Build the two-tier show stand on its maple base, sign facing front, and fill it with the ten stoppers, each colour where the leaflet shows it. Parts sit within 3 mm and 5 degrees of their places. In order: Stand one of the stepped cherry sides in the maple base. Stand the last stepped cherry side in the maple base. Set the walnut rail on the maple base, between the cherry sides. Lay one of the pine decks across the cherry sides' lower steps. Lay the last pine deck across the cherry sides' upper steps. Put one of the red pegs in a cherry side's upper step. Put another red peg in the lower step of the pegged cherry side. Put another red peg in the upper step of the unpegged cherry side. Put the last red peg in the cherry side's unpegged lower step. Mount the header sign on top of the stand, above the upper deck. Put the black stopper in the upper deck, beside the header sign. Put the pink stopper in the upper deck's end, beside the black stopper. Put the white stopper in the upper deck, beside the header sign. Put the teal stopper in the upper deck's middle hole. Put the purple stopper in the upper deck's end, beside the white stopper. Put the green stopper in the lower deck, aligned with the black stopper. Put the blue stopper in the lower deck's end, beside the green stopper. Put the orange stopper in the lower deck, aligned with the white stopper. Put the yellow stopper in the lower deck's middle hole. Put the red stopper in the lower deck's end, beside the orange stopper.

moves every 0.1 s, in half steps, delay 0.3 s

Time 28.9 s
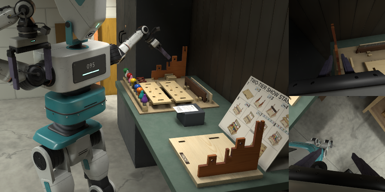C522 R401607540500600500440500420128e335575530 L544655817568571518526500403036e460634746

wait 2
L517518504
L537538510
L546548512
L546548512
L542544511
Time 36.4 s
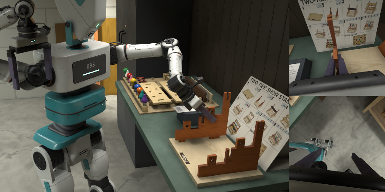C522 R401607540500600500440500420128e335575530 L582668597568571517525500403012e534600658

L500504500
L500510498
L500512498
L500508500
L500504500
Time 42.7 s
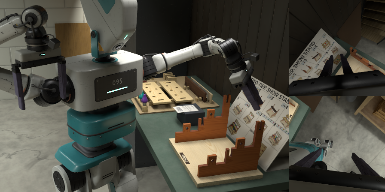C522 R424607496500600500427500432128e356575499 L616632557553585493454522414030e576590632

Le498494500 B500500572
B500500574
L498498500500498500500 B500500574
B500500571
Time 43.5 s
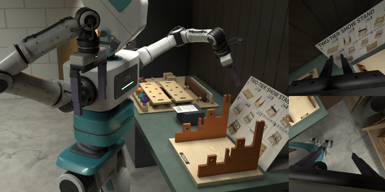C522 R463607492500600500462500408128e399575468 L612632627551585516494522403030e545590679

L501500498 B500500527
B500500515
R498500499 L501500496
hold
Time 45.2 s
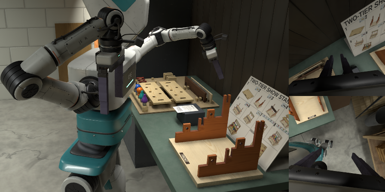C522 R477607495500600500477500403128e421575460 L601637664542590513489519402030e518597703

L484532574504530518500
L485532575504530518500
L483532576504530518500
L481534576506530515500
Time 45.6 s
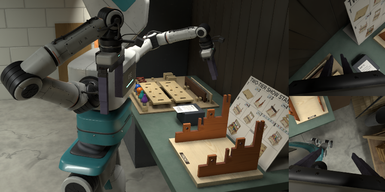C522 R477607495500600500477500403128e421575460 L597645680532595504465515408030e511604709

L483532578508530515500
L483532578508530517500
L485532577510532516500e509490494
L485532577511532514500e511492495
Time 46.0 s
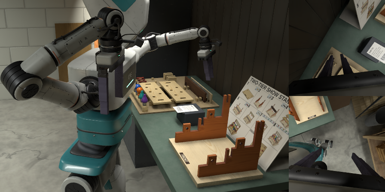C522 R477607495500600500477500403128e421575460 L593652697520598500442511419030e509606710

L484530580511530514500
L482534580511530514500
L486532579513530513500
L486530581513530513500
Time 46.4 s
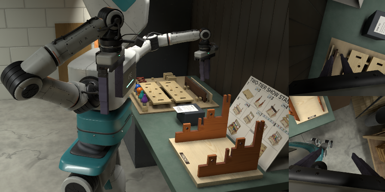C522 R477607495500600500477500403128e421575460 L590659713509600502426508434030e511605709

L486532581513530511500
L488534579514530509500
L489534566514524507500
L493530547510516506500
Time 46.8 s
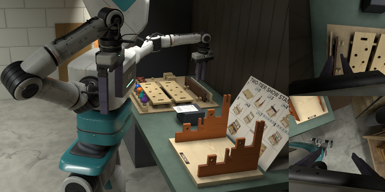C522 R477607495500600500477500403128e421575460 L586666730499600509412504453030e515605707

L498518525505508503500
hold
hold
hold
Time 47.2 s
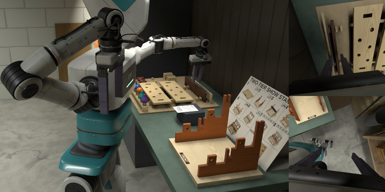C522 R477607495500600500477500403128e421575460 L583674747494598519404500473030e518607705

hold
hold
L500500500500500500490
hold
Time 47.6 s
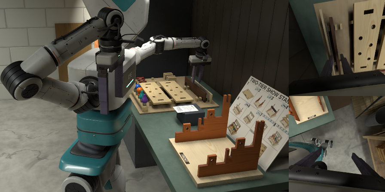C522 R477607495500600500477500403128e421575460 L583675748494598520403500474030e518607705

hold
hold
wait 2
L499508502
L499522504
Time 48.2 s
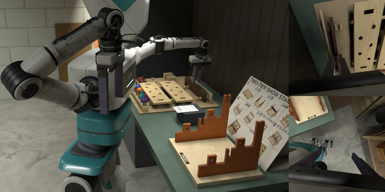C522 R477607495500600500477500403128e421575460 L583675748494598520404500474020e518607705

L497532507
L497538507
L497538507
L499536506
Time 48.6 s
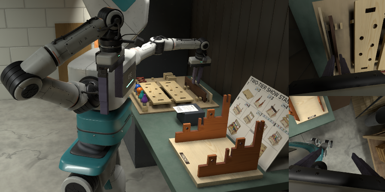C522 R477607495500600500477500403128e421575460 L583678749494598520404500474020e518608705

L499526506
L500512502
L500502500
hold
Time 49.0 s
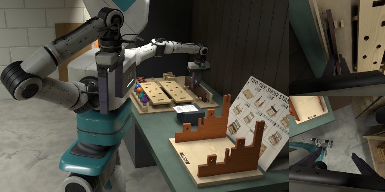C522 R477607495500600500477500403128e421575460 L583686750494598520404499474020e519611705

hold
hold
hold
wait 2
L500500500500500500480
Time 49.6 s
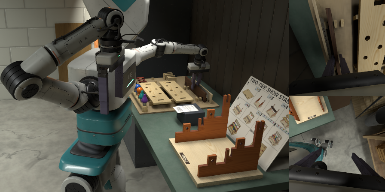C522 R477607495500600500477500403128e421575460 L583687750494598520404500474020e519611705

hold
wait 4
Re498500500 L498486500e495488503
L498458500
L504432489
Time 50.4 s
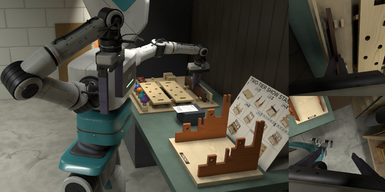C522 R477607495500600500477500403128e421575460 L583687750494598520403500474012e519611705

L508418471500500500500
L512426446500502498500
L516450420
L518470403499500496500
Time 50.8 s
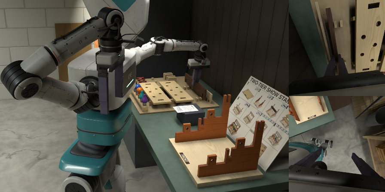C522 R477607495500600500477500403128e421575460 L583678749495598520403500474012e518608705

L515476398497500497500
L509478397495502495500
L504478394495502495500e492488502
L498478396495500495500e496488501
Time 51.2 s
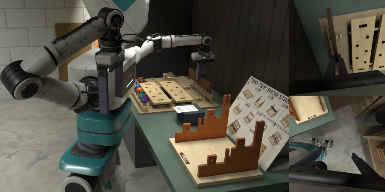C522 R477607495500600500477500403128e421575460 L586667736496598520403502475012e514606707

L496476396495500495500
L492478395495502497500
L490478396497502497500
L486478396
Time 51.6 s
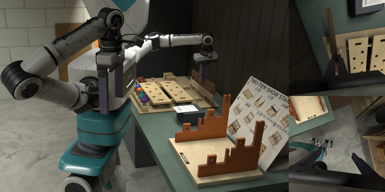C522 R477607495500600500477500403128e421575461 L588661710502598518403506475012e512604708

L482478397496500499500
L480478396
L480478398e526474479
L478478398498502500500e532468472
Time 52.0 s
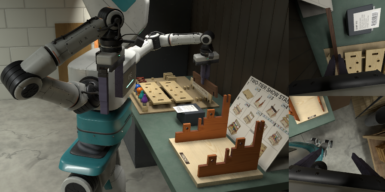C522 R477607495500600500477500403128e421575461 L585656688505598517403509476012e514603707

L478476398e532468470
L476476399500500500500
L476478399
L476482399500500502500
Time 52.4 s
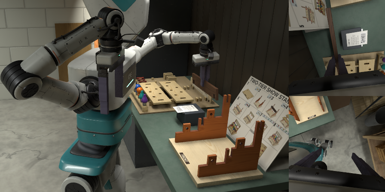C522 R477607495500600500477500403128e421575461 L581652668506599516403510476012e520597702

L478482398499500504500e543464440
L480486398499500504500e542464435
L482490397500500502500e543470428
L484494397500500502500e541474422
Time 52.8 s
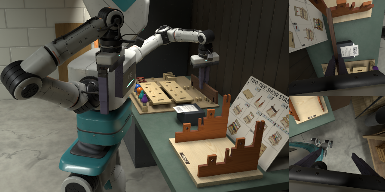C522 R477607495500600500477500403128e421575461 L576647646506598517403510476012e529591693

L486494396501500504500e537476415
L488494396501500504500e534480410
L492492397501500504500e529484407
L496496396e525488404
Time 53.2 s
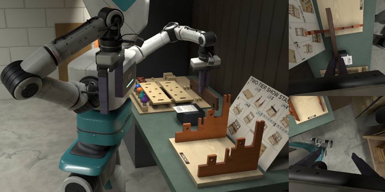C522 R477607495500600499477500403128e421575461 L572644620503598518403508476012e539583676

L502502397500500502500e519496399
L507512400501500504500e514504396
L511522401501500504500
L516530404502500501500
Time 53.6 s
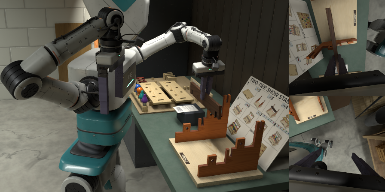C522 R477607495500600499477500403128e421575461 L570643597500598519403505476012e546580655

L523536406
L524536418
L521534440
L516524463
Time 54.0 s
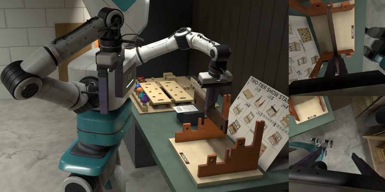C522 R477607495500600499477500403128e421575461 L572647574496598521403502475012e548583630

L509510486
hold
hold
hold
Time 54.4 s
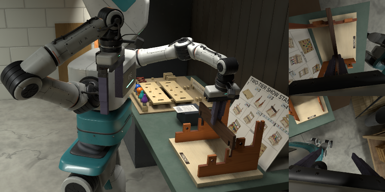C522 R477607495500600500477500403128e421575461 L576654560497598522403502476012e547590614

hold
L500504502
L502508501
L502512501e500500502
L500514500e499498504
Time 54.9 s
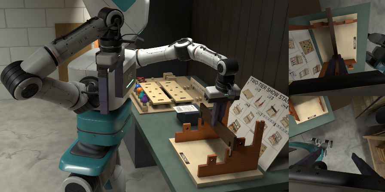C522 R477607495500600500477500403128e421575461 L576655560497598521403503476012e547590614

hold
L500502500
hold
hold
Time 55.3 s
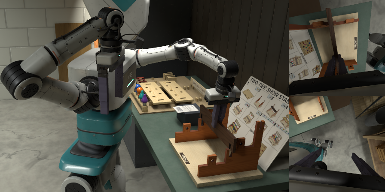C522 R477607495500600500477500403128e421575460 L577657560497598521403503476012e547590614

L500508500
L500516500
L502518501
L502516500
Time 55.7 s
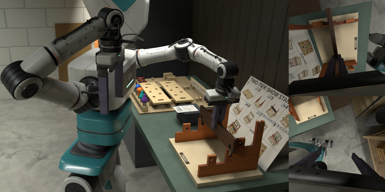C522 R477607495500600500477500403128e421575460 L577658560497598521403503476012e547590614

L500514500
L500514502
L499512504499500502500
L499506504497500505500
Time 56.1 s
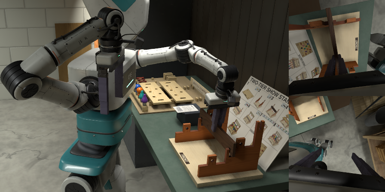C522 R477607495500600500477500403128e421575460 L577662560497598521403503476012e548592614

L499502502
hold
hold
hold
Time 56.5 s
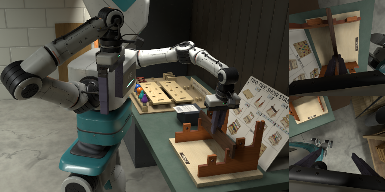C522 R477607495500600500477500403128e421575460 L577664561495598520403500476012e549594616

L500502500
L500506500
L500508500
L500508500
L500506500
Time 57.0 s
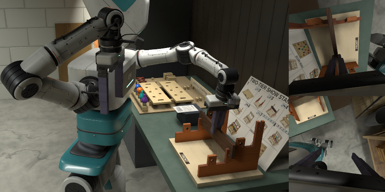C522 R477607495500600500477500403128e421575460 L577665561495598520403500476012e549594616

hold
hold
hold
L500510500
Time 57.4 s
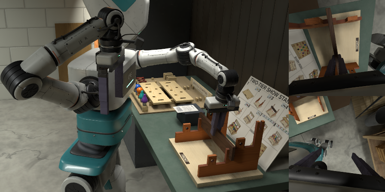C522 R477607495500600500477500403128e421575460 L577666561495598520403500476012e549595616

L500520500
L500522500
L500516500
L500512500
L500508500
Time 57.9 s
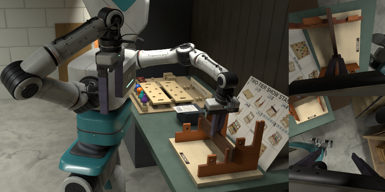C522 R477607495500600500477500403128e421575460 L577669561495598520403500476012e549596616

hold
hold
L500502500500500500540
L500502500500500500540
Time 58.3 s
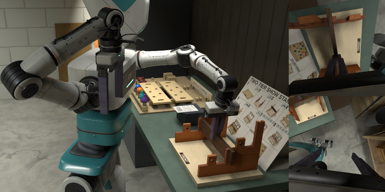C522 R477607495500600500477500403128e421575460 L577671561495598520403500476012e550598616

L500502500500500500540
L500502500500500500540
L500500500500500500540
L500500500500500500540
L500500500500500500540
L500500500500500500540
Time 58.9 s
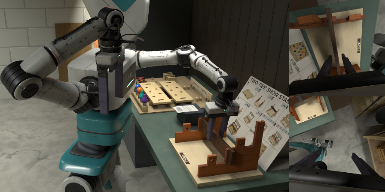C522 R477607495500600500477500403128e421575460 L577672561495598520403500476051e550598616

L500500500500500500540
L500500500500500500523
hold
hold
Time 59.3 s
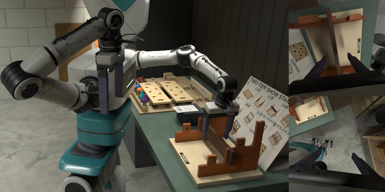C522 R477607495500600500477500403128e421575460 L577672561495598520403500476098e550598616

L500484500
L500456498e493474497
L493438516e496460519
L479440550498500499500e506454568
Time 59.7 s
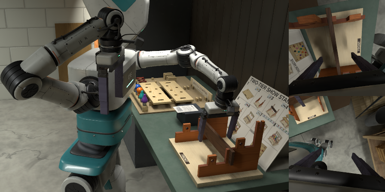C522 R477607495500600500477500403128e421575460 L577672561495598520403500476121e550598616

L473448578e507454599
L472456591498500499500
L473464595498500499500
L474468599498500499500
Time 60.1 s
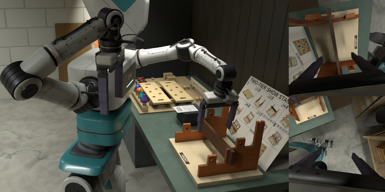C522 R477607495500600500477500403128e421575460 L575662564496598520403501476121e550590623

L475478603e482484607
L475492604500500498500e476494606
L477506604500500498500e471506605
L481514603500498498500e467516602
